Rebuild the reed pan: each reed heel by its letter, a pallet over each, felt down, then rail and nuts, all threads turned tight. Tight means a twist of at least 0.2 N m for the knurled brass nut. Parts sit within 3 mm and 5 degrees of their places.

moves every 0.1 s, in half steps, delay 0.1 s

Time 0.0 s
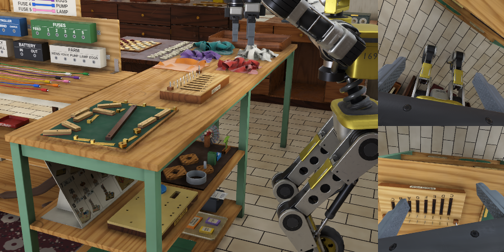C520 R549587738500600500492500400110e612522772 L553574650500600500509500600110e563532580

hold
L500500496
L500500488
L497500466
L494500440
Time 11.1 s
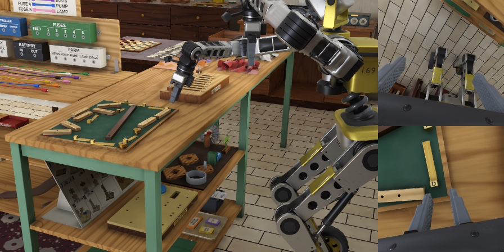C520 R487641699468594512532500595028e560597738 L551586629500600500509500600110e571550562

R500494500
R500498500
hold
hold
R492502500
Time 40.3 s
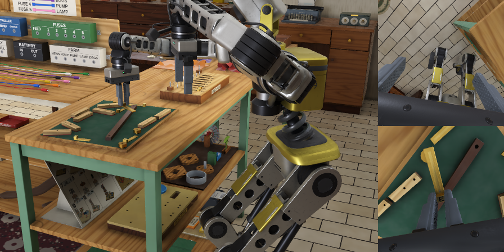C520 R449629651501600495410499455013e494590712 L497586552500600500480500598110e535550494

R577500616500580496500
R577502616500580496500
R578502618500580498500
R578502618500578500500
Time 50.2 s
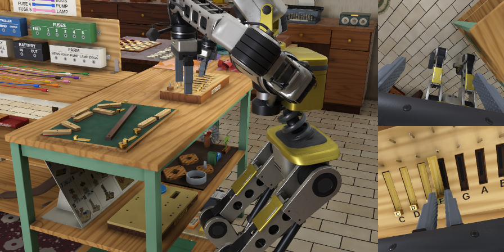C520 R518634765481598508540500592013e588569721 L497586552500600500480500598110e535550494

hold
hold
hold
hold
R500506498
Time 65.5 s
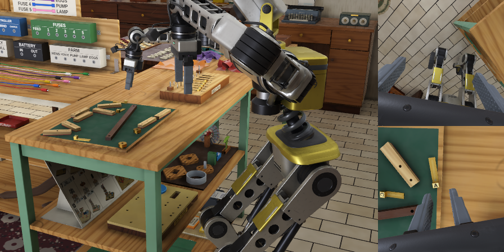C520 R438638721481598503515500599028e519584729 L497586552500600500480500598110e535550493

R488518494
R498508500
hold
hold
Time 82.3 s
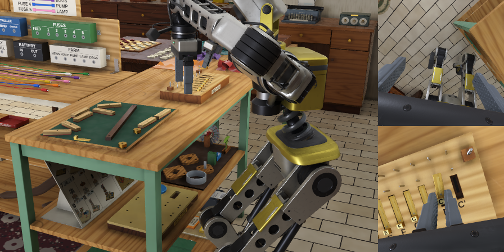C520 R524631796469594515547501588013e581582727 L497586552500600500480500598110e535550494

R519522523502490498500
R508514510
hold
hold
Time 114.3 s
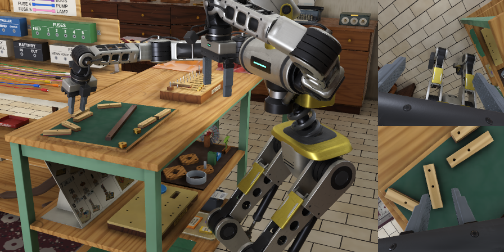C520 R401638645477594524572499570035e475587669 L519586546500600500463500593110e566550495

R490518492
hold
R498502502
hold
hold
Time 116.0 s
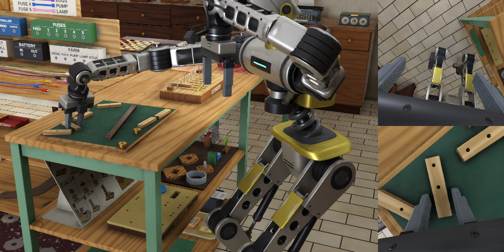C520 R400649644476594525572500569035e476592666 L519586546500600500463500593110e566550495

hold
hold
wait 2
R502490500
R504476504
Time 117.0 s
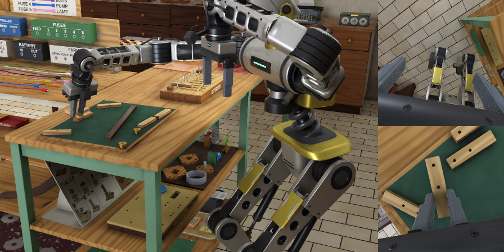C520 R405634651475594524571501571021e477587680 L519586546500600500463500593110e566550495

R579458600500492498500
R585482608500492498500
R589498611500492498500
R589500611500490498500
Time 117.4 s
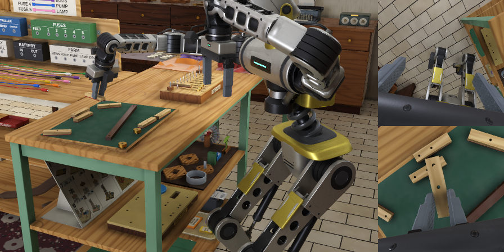C520 R423628674473594523566501575021e492585708 L519586546500600500463500593110e566551495

R591502609500490498500
R589502609500492498500
R589502609500492498500
R589500609500490498500
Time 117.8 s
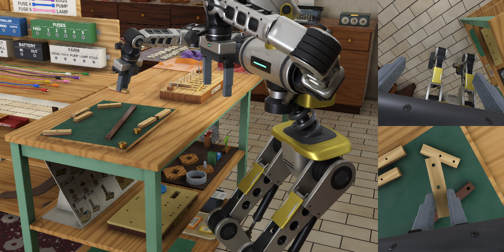C520 R440628694472594521562500579021e509583724 L519586546500600500463500593110e566551495

R589500609500490498500
R589500609500492498500e633486534
R587500609500492498500
R587500607500492500500
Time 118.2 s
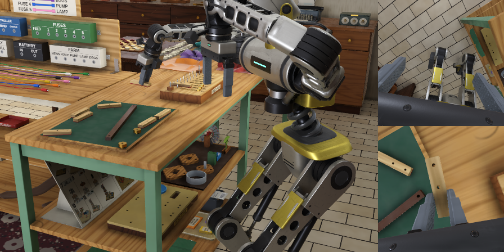C520 R459628718472594519556500583021e537579734 L519586546500600500463500593110e566550495

R589500607500492500500
R589500609500490500500e612500487
R587500609500490500500e595508481
R587502607500492498500e583506478
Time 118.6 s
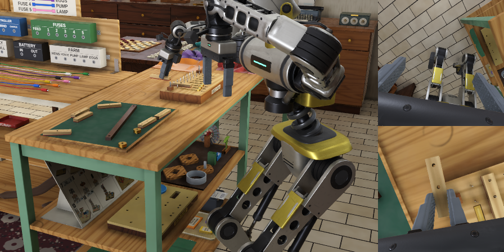C520 R478628741470594517550500587021e564578734 L519586546500600500463500593110e566550495

R587500609502492498500e565508478
R585498610502490500500e557514478
R583502604500490500500e542514483
R577510594500492500500e524512489
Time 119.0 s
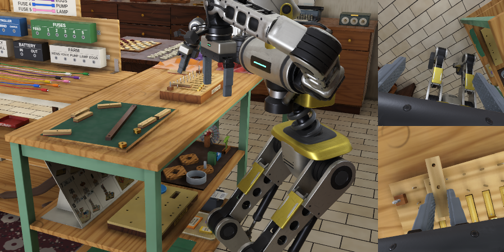C520 R499628767469594514543500590021e581581729 L519586546500600500463500593110e566550495

R560518574502494500500e514514494
R542526551502496500500
R523522527
R508514512
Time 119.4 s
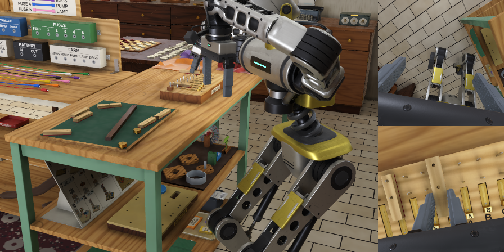C520 R508633779468594514541500591021e583583728 L519586546500600500463500593110e566550495

hold
hold
hold
R500502500
R500506500
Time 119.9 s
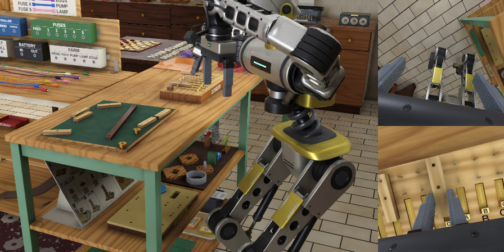C520 R509634779469594514541500591021e583584728 L519586546500600500463500593110e566550495

R500510500
R500512500
R500512500
R500512500
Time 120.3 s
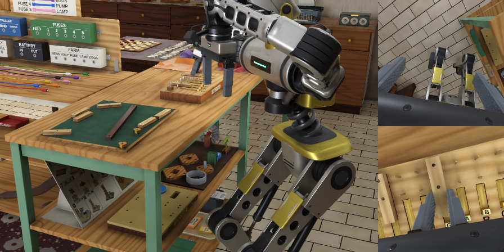C520 R509636779469594514541500591021e583585728 L519586546500600500463500593110e566550495

R500516500
R500518500
R500516500
R500512500
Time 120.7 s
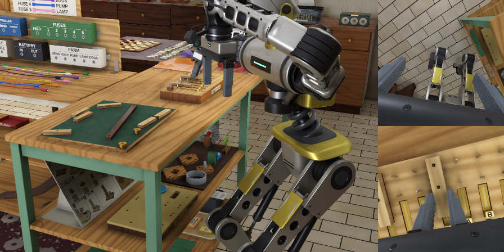C520 R509639779469594514541500591021e583585728 L519586546500600500463500593110e566550495

hold
hold
hold
R500500498500500500510
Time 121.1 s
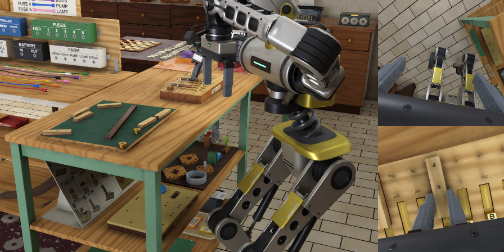C520 R509640779469594514541500591021e583586728 L519586546500600500463500593110e566550495

R500500500500498500503
R500500500
hold
hold
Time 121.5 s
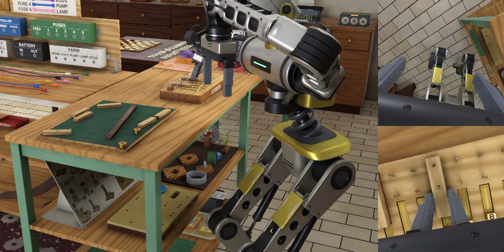C520 R509640779468594514540500592024e583586728 L519586546500600500463500593110e566550495

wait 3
R500492500
R498478496
R493458480500494498500e502488500
R485444460500486498500
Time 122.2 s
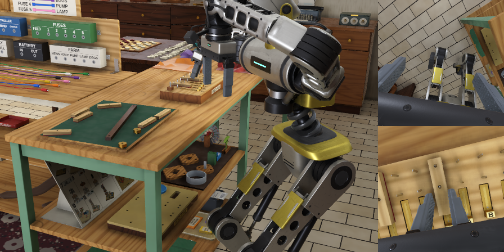C520 R508636778469594513538500592024e583584727 L519586546500600500463500593110e566551495

R474452431498476498500
R465468405498466496500
R459486385498458496500
R454496373500454496500e492500504
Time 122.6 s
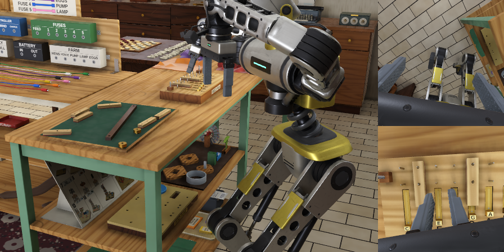C520 R501628759469595505516500599024e584580727 L519586546500600500463500593110e566551495

R452502367500454496500e484504508
R450502367498452496503e470500515
R452502367498452494500e455498521
R452500369500452494507e443498524
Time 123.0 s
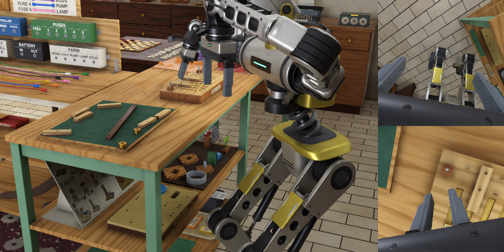C520 R491628730472596495481500598027e578581730 L519586546500600500463500593110e566550495

R452500369500452496500
R454502369500454496503
R454500369502454496500
R454500371502452496500e382506514
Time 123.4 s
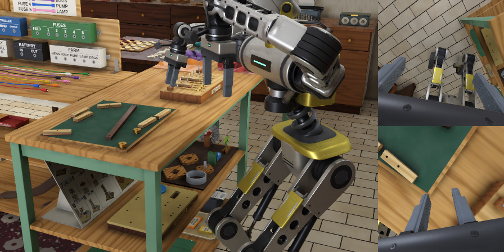C520 R481628702479597488448499586035e560579735 L519586546500600500463500593110e566550495

R454504371502452496500
R454508373502454498500
R456522379502456498500
R459536389502460498500
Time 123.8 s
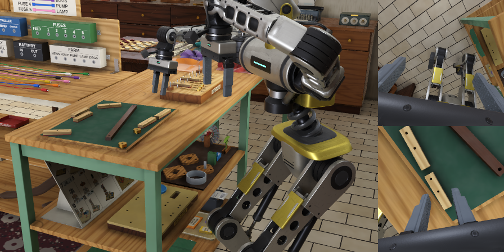C520 R472630678486598484425500566035e538580735 L519586546500600500463500593110e566550495

R469544413502468498500
R478542439500478500500
R489530468500488500500
R494518488
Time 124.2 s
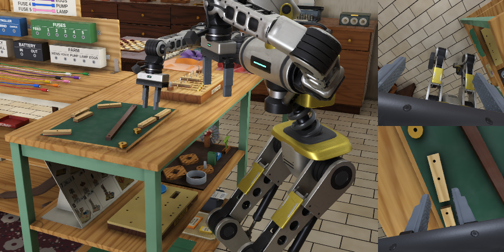C520 R466639661491598483412500548035e515583727 L519586546500600500463500593110e566550495

hold
R500502500
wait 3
R500502500
R500508500
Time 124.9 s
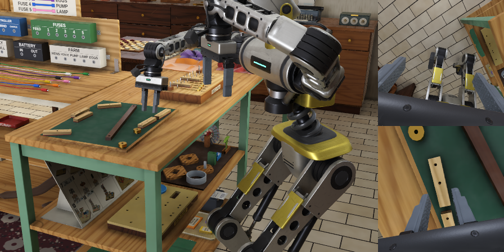C520 R466640660491598483412500548035e515583727 L519586546500600500463500593110e566550495

R500520500
R500528500
R500532500
R500530500
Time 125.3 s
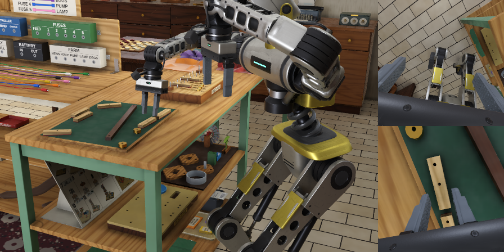C520 R466644660491598483412500548035e515584727 L519586546500600500463500593110e566550495

R500522500
R500512500
hold
hold
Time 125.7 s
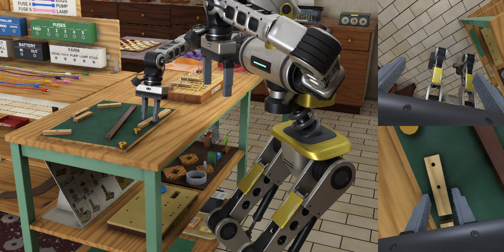C520 R466649660491598483412500548035e514584727 L519586546500600500463500593110e566550495

R500500500500500500465
hold
hold
hold
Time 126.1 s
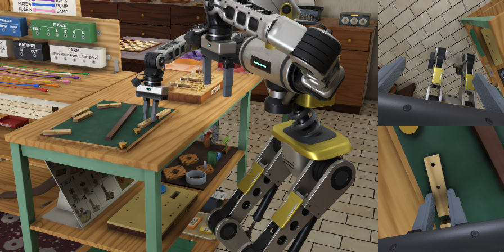C520 R466649660491598483412500548021e514584727 L519586546500600500463500593110e566550495

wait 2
R500492500
R500480504
R504452516500506500500
R513430534500512500500
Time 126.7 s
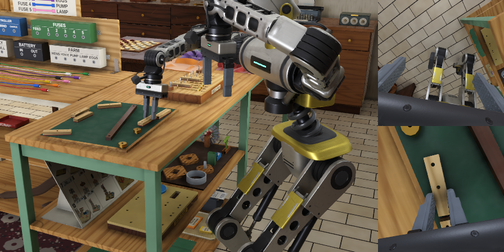C520 R466644662491598483413500549021e516583728 L519586546500600500463500593110e566550495

R524420563500520500500
R531428589500530500500
R539454609500536500500e613490531
R544478619500540500500e623500522
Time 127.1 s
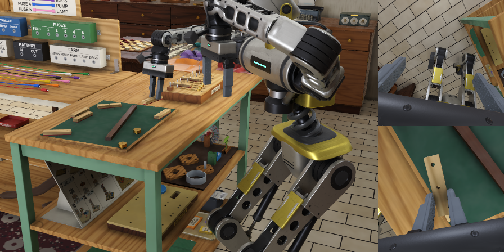C520 R473629680487598485425500566021e535580734 L519586546500600500463500593110e566550495

R546494625500542498500
R546500627500544498500
R546502627500544498500
R546500627502542500500e590498485
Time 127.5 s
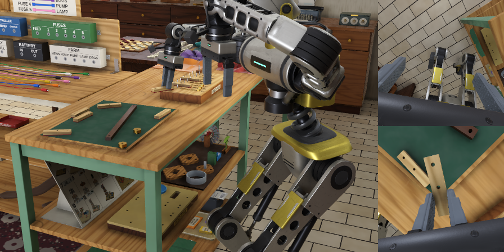C520 R482629707483598489449501586021e560579735 L519586546500600500463500593110e566550495

R546500627502542500500e582504484
R546500625502542500500e565502482
R546500627500542500500e553496482
R546500627502542500500e536502487
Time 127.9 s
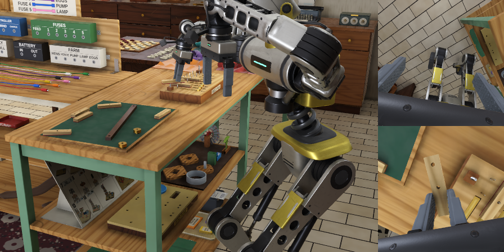C520 R492629734480598495479501598021e575579731 L519586546500600500463500593110e566551495

R546498627502542500500
R548502627502542500500
R548502627500542498500
R546500625500542500500e490500504
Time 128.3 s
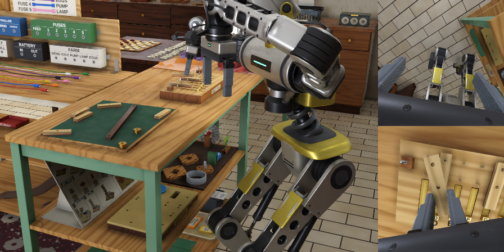C520 R502629758480598501506500600021e579579729 L519586546500600500463500593110e566550495

R541504617502540500500e484504506
R537510607502536500500e480506507
R528518583502528498500e478506507
R518524555502520498500
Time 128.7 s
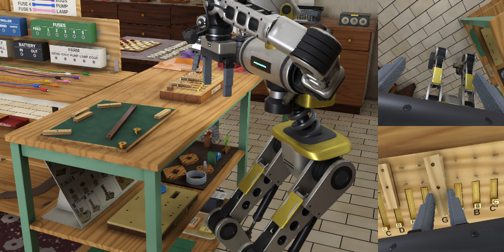C520 R511631784481598506536501593021e574580731 L519586546500600500463500593110e566551495

R507520530502510500500
R502512512
hold
hold
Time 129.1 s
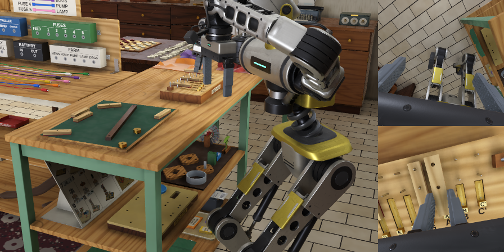C520 R513634788482598508540500592021e573581732 L519586546500600500463500593110e566551495

hold
R500504500
R500508500
R498512500
R498512498
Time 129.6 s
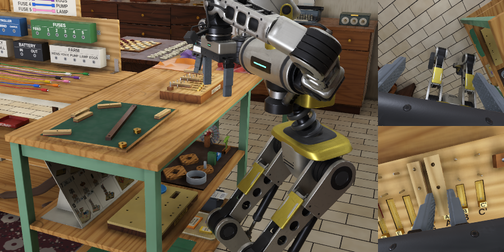C520 R513635788482598508540500592021e573581732 L519586546500600500463500593110e566551495

R500510498
R502512500
R500516500500502500500
R500520500
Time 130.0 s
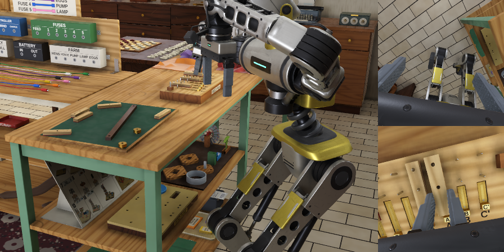C520 R512637787482598508540500592021e573582732 L519586546500600500463500593110e566551495

R500516500
R500512500
hold
hold
